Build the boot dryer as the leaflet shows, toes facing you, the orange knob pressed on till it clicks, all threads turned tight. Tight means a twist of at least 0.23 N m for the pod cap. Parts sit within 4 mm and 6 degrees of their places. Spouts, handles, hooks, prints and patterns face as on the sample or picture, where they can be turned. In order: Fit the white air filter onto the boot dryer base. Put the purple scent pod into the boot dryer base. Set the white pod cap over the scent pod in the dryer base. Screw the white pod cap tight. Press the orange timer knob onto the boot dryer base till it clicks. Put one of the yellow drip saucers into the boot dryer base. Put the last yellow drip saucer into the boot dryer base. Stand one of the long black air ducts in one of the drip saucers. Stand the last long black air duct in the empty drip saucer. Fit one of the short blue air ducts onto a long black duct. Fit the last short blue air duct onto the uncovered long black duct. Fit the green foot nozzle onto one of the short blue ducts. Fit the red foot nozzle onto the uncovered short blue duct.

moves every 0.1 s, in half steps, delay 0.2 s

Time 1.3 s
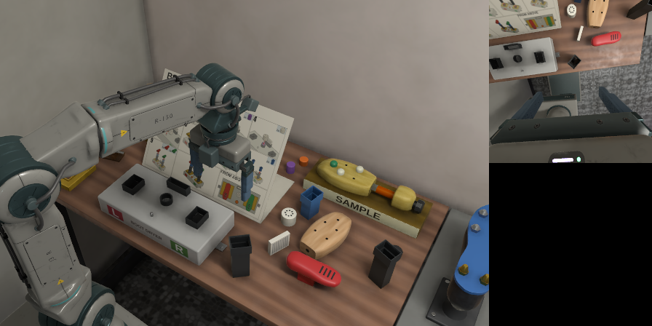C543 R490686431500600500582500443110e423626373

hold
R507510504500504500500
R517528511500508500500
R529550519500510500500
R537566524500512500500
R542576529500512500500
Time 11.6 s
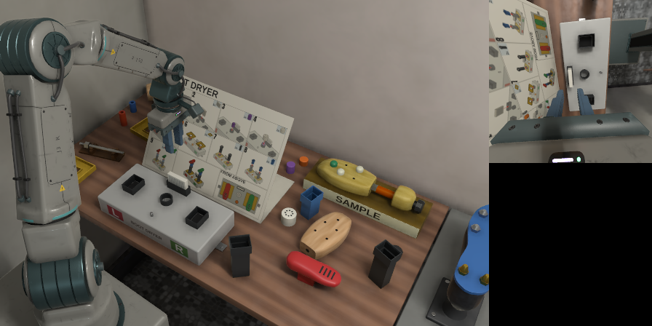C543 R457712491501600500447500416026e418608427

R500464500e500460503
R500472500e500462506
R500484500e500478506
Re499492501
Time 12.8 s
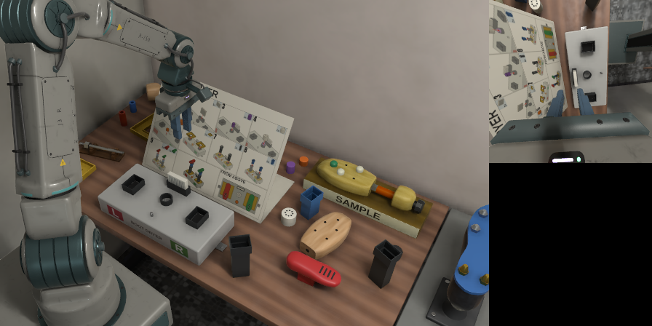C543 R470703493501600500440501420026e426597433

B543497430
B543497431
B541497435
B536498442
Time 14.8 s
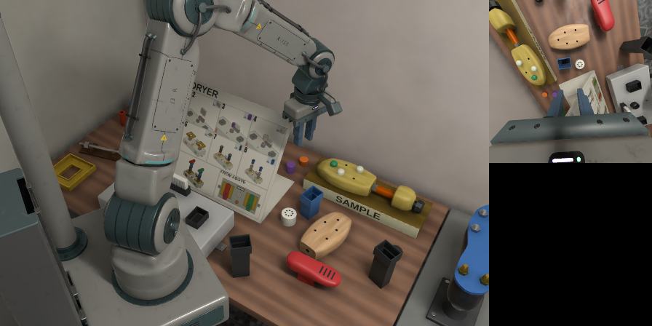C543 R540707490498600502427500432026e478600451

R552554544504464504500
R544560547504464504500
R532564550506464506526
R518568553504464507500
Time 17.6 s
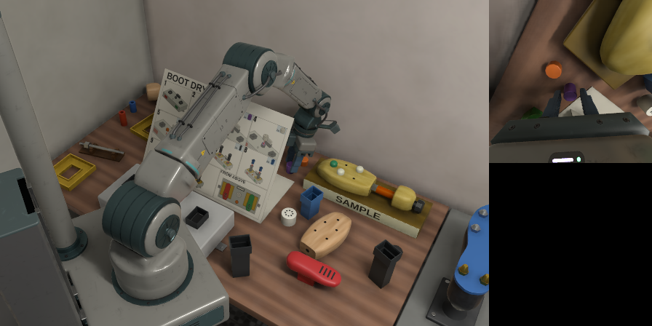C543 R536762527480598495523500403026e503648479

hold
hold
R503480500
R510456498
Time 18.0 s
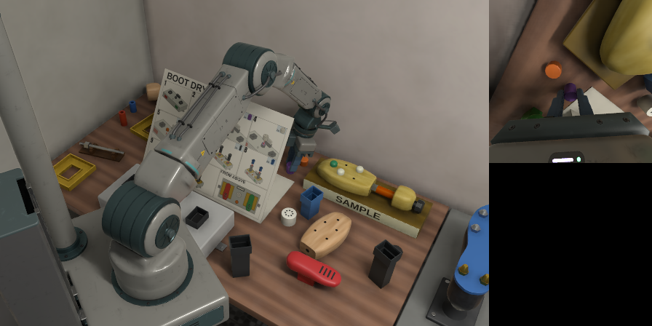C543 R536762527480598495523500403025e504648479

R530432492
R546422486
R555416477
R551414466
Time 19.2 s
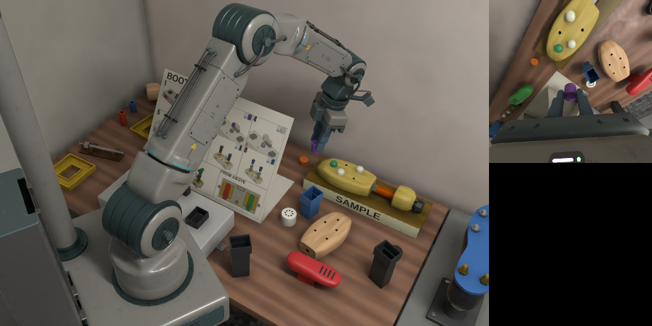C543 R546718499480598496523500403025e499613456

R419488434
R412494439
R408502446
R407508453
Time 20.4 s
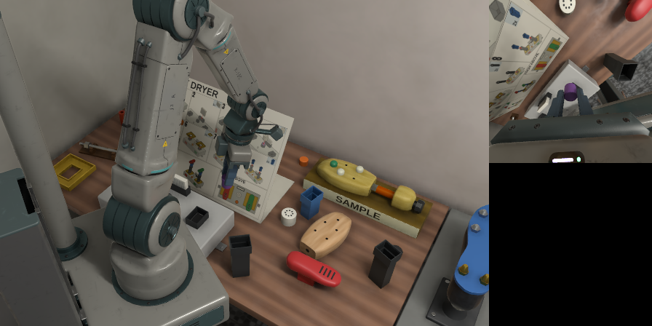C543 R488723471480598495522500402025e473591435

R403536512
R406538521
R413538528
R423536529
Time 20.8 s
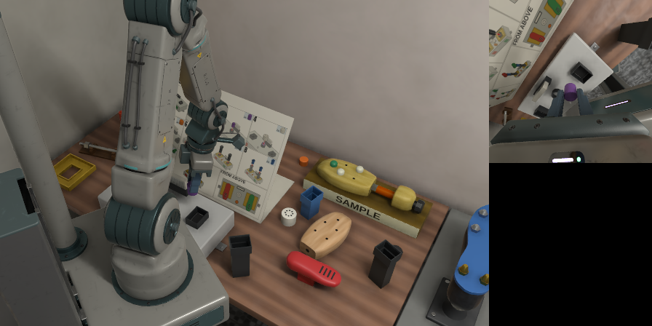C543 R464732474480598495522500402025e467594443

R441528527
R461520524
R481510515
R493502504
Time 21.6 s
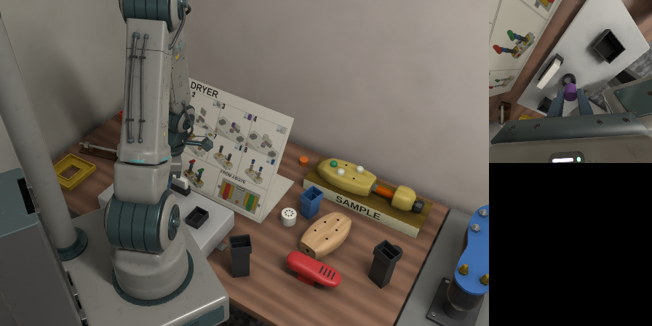C543 R450739480479598495522500402025e462599453

R502516504500500503500
R501518501
R500516500
R500512500
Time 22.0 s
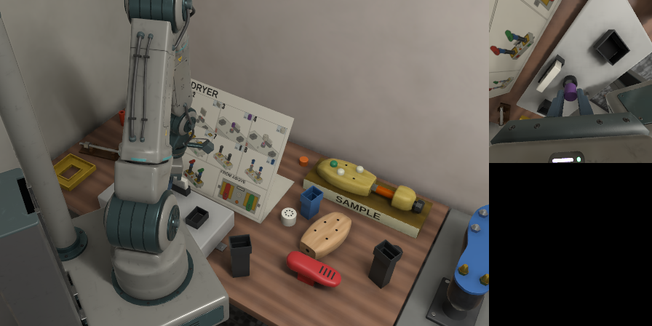C543 R450742481478597495522500402025e465601456

R500512500
R500514500
R500516500
R500516500
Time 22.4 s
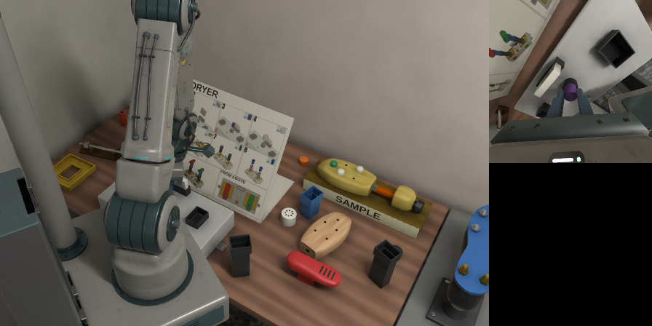C543 R450745481478597496522500402025e466603459

R500512500
R501508499
hold
hold
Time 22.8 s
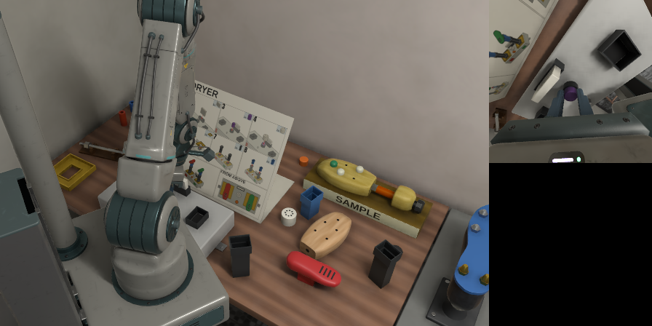C543 R450747481478597496522501402025e468605462

R501502499500500500515
hold
R500500500
hold
hold
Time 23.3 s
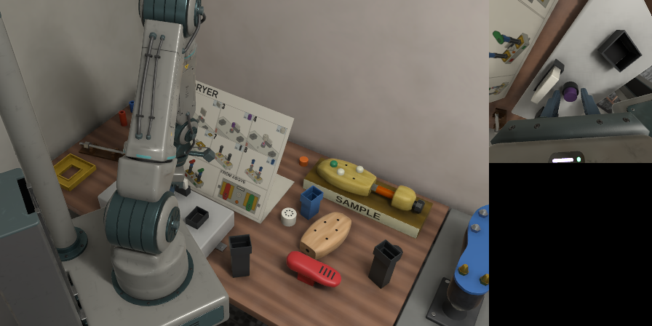C543 R450748481478597496522501402040e468605462

hold
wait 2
R504476498
R513452498
R538440495500506497500
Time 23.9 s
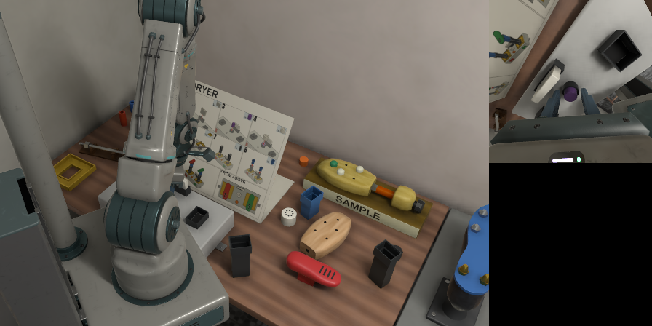C543 R450747481478597496522501402040e468605462

R565440490500510494500
R586446485501512493500
R596456480501514493500
R601468478501514493500
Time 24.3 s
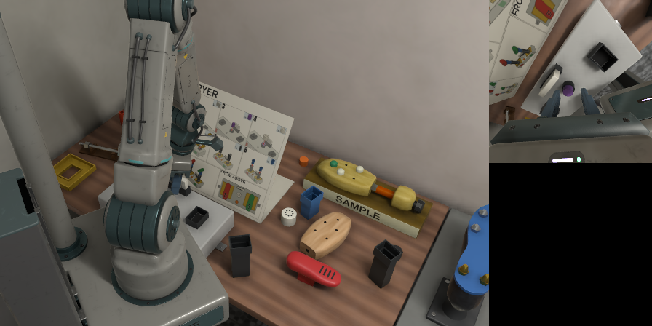C543 R460734480480598497517500402040e465595446

R604478477500514492500
R605488476500514492500
R605496476500514492524
R607506477500514492500e531510510
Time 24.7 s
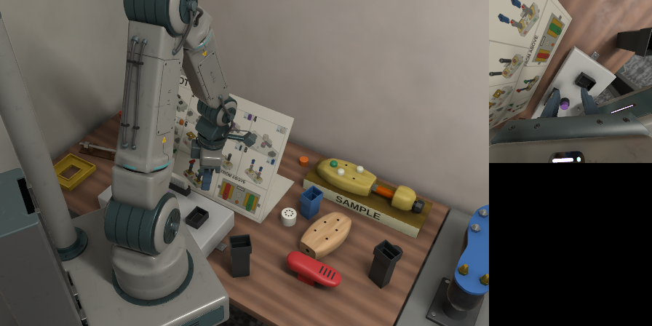C543 R482728475486599500507501400040e470592439

R606514479498514493500
R604524486498514493500
R603534490500514492500
R598546499500514492500
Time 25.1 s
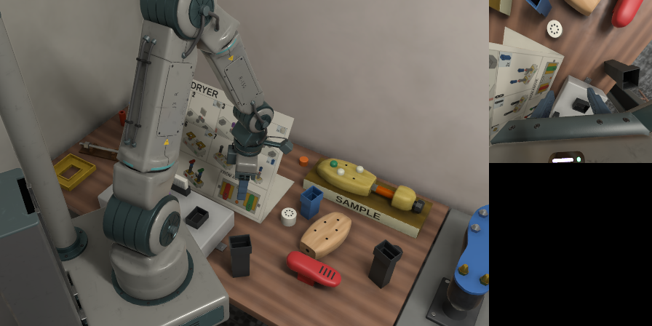C543 R505729470491600500496500400064e479596442

R588556512500516492500
R571564526498516490500
R553564537497514492500
R531550537500508494500
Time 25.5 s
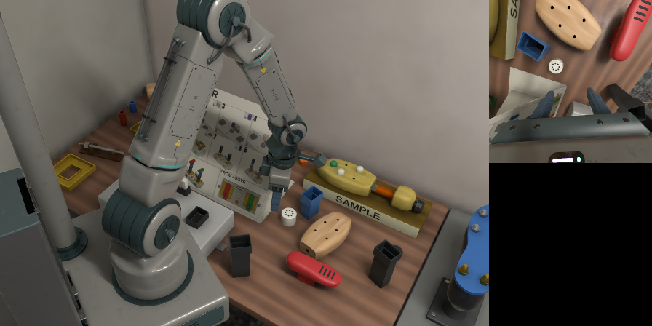C543 R526740471496600501485500401064e492606452

R514536532500504497500
R502518518
hold
R499498501501500499500
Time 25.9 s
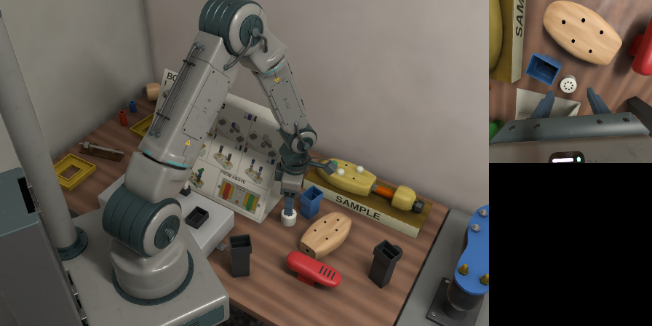C543 R532750478499600499479499402064e495614460

hold
hold
R501514499
R504530496
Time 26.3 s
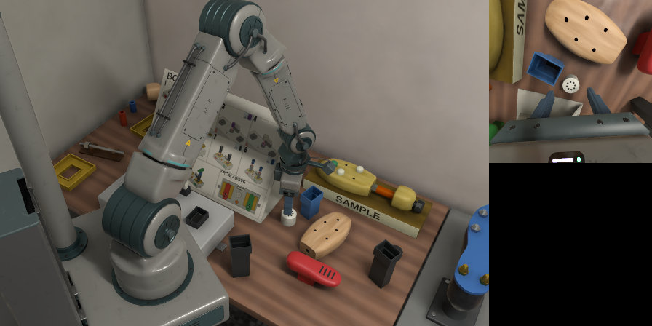C543 R532750479500600500479500402064e495614460

R503540497
R501544499
R500546497
R500544500
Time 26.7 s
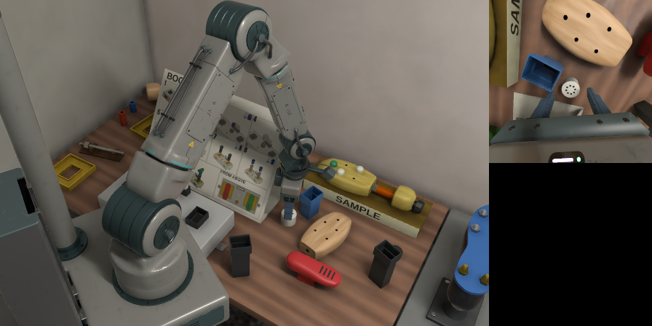C543 R532756478500600500479500402064e499617461

R500530500
R500516500500500500473
R500506500
R500504500
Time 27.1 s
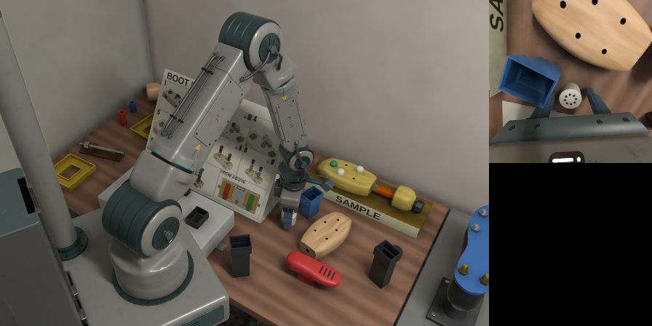C543 R532765478500600500479500402064e504624464

hold
hold
R500502500500500500495
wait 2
R500484500500496500500
R501468496500488500500
R503466489500478500500
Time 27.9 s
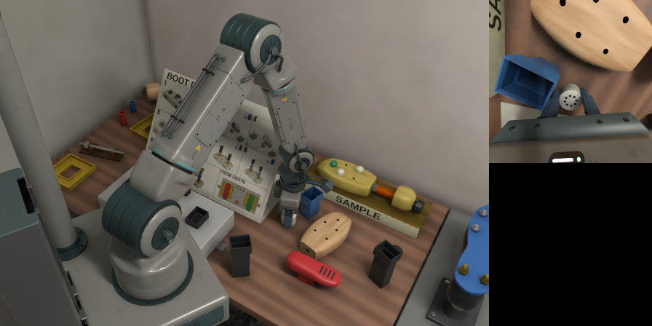C543 R532765478500600500479500402040e503624463

R507472481500468500500
R508474477500464500500
R504472473500462500500
R496470475500462500500
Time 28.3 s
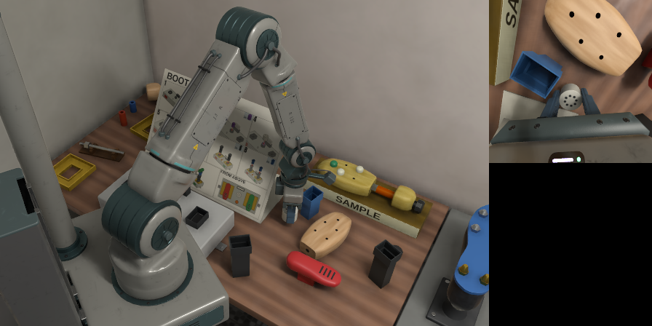C543 R533758475500600500498500400040e503618458

R489470476499464501500
R483470481499464501500
R476470485501464501500
R472470492501462501500
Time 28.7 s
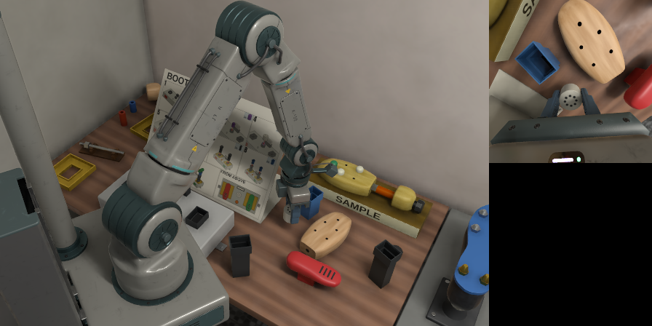C543 R532752470500600500526500403040e502612451

R469472495500464500500
R465476500500464500500
R465476502500464500500
R466478504500462500500
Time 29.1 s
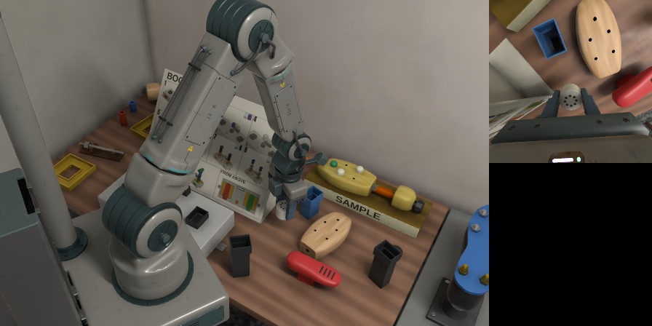C543 R526746468500600500552500414040e497606446

R462480505500462500500
R463480507500464500500
R463482507499464501500
R462484508499464501500
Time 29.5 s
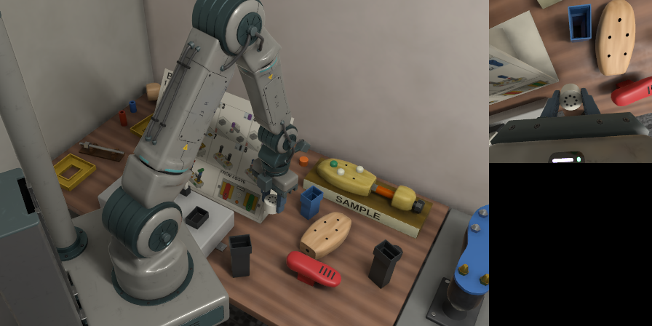C543 R519741469500600500571500430040e493602444

R462484508500464500500
R462484508500462500500
R462484508500462500500
R461486510501464501500
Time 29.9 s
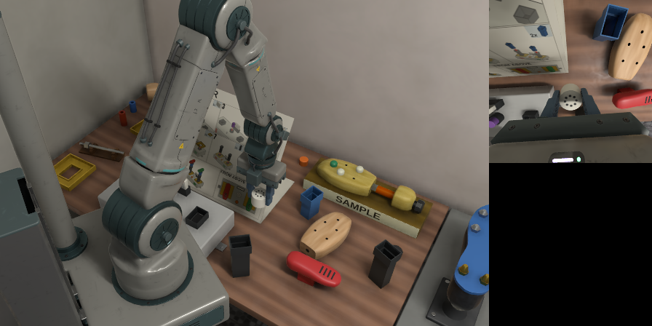C543 R509737471500600500589500455040e487598442

R461488510501464501500
R461488510500464500500
R462488511500462500500
R461490512500462500500
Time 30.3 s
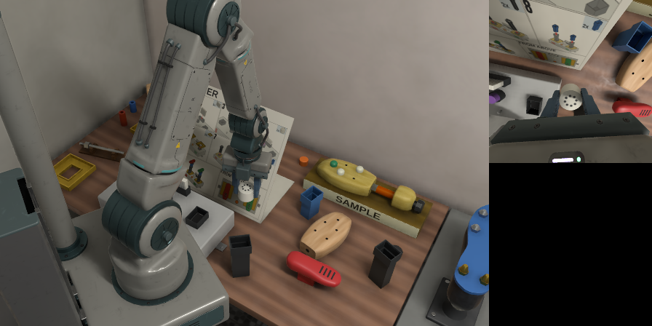C543 R501734473500600500598500482040e483596440

R461492510500464500500
R461492510500464500500
R459492511499464501500
R459492511499464501500
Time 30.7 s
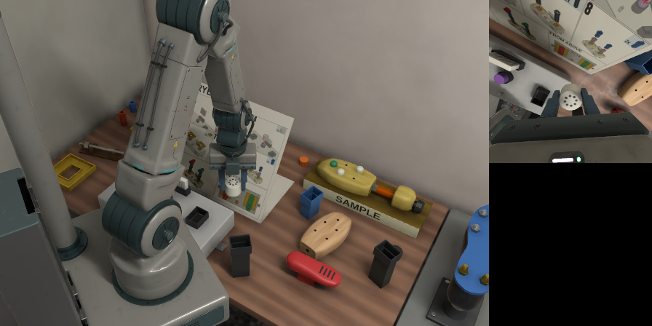C543 R492732475500600500600500510040e479594439

R461494512501464501500
R461494510501462501500
R461496510500462500500
R461498510500464500500
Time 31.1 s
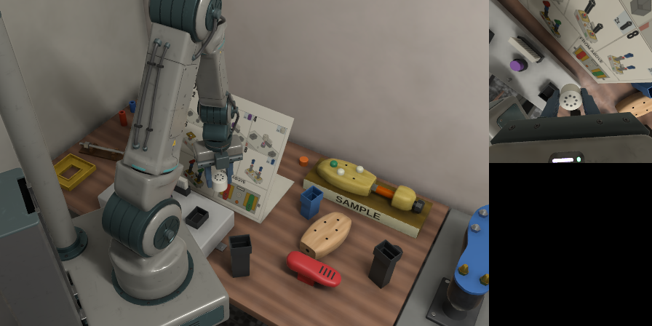C543 R483731478500600500593500537040e477593439

R458500510500464500500
R459500508500464500500
R459500508500464500500
R459502508501462501500
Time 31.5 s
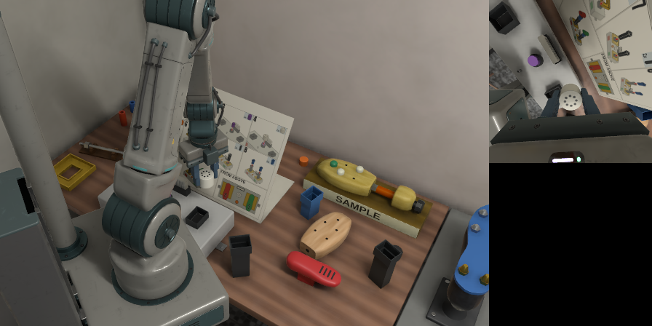C543 R476730480500600500581500558040e475593440

R458506507501462501500
R459508505500464500500
R461508507500464500500
R460510504500464500500
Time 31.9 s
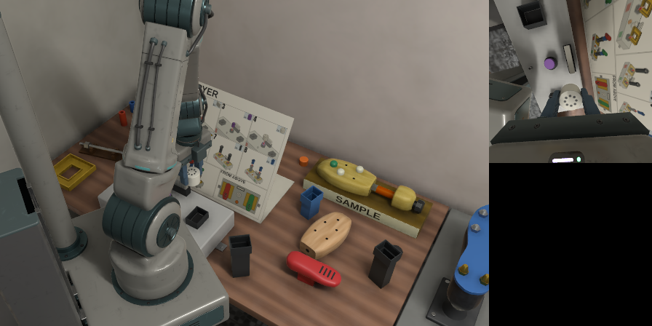C543 R465731482500600500559500581040e472594443

R462514502500464500500
R465516502500462500500
R469516501500462500500
R476518496500464500500
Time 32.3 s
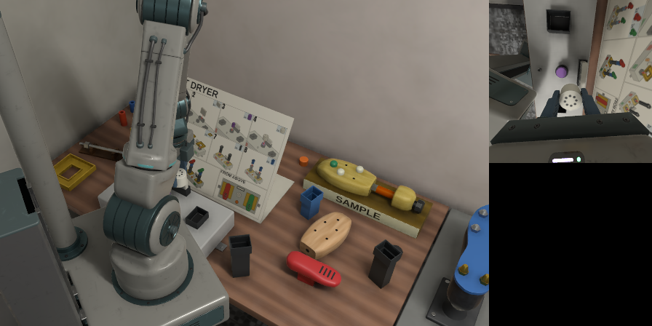C543 R457734483500600500534500594040e470596447

R480518495501464501500
R483516495500464503500
R487514493500464500500
R493512496500464500500
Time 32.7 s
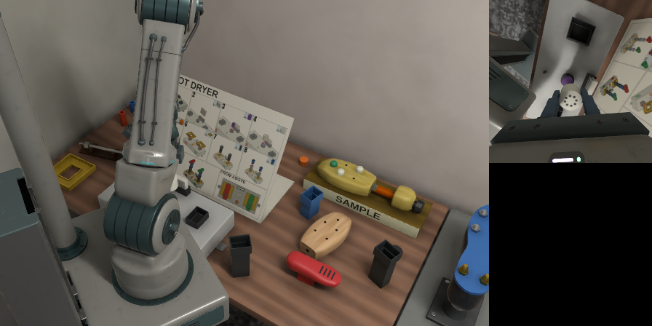C543 R452738482500600500507500600040e469599452

R493508496500466500500
R497504497500478500500
hold
R500500500
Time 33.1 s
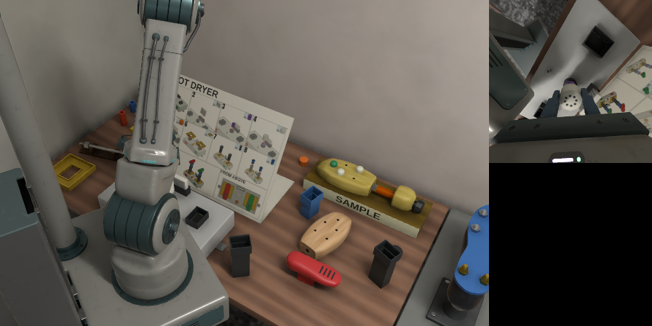C543 R450740481500600500483500599040e469600454

hold
R500502500
R497512500
R497522500501500499500
R497524500
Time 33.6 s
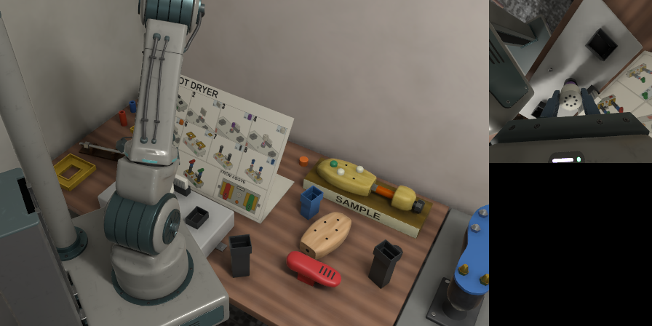C543 R450741481500600500480500598040e468601455

R499520499
R501516499
R500512500
R500512500
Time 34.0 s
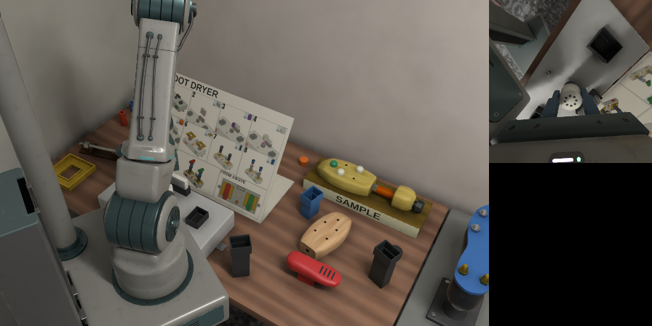C543 R449745481501600501480500598040e464603460

R500512500
R500510500
R500506500
hold
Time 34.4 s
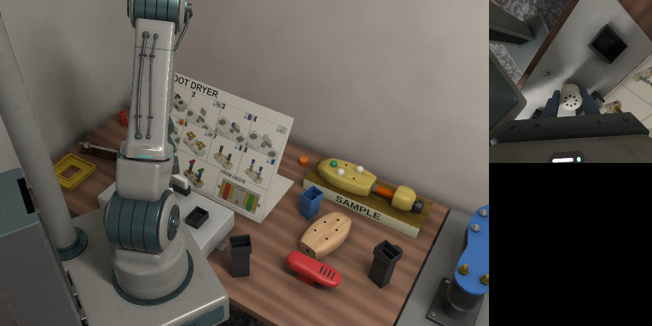C543 R449748481501600501480499598040e462605462

hold
R501502501500544500500
R501502501500590500500
R501502501500606500500
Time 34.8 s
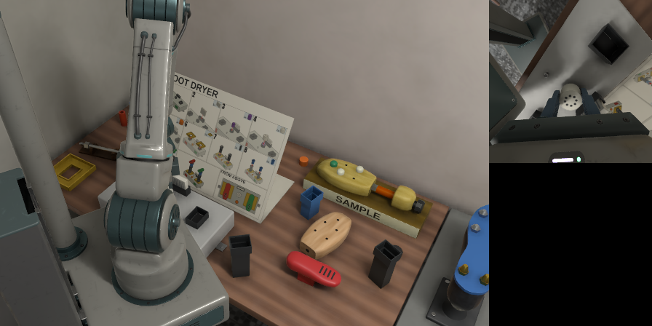C543 R449748481500600501480499598040e462605462

R501502501500608500500
R500502500500608500500
R501502499501608501500
R501502499501608501500
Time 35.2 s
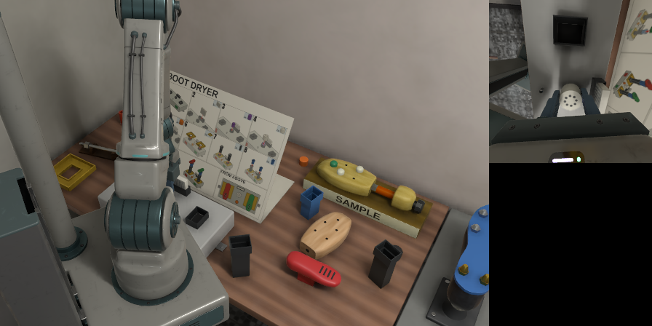C543 R449749481500600501558499582040e455604462

R501502499501608501500
R500502497501608501500
R500502497503610500500
R500502497503610500500
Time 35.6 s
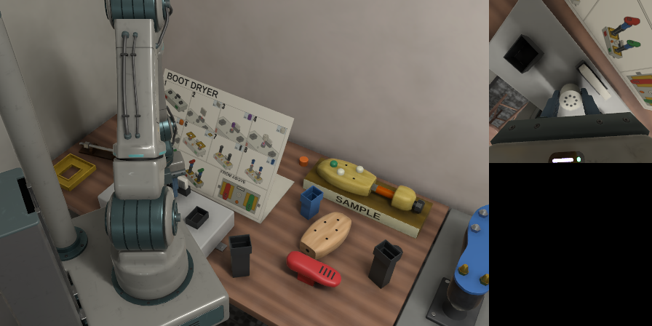C543 R449749482500600500599500516040e452604462

R500502497503608500500
R499502499503608500500
R499502499503608500500
R499502499503608500500
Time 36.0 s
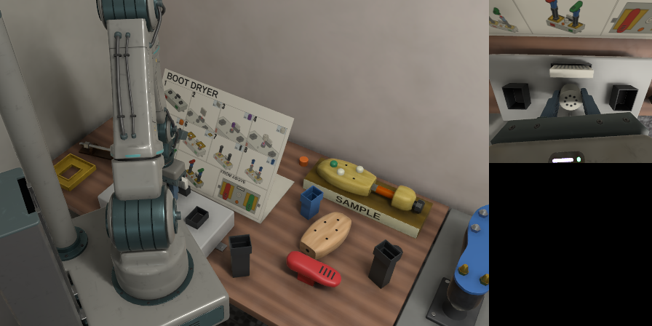C543 R450749481500600500585500448040e449604461

R499502499503608500500
R497502500503608500500
R497502500503608500500
R497502500503608500500
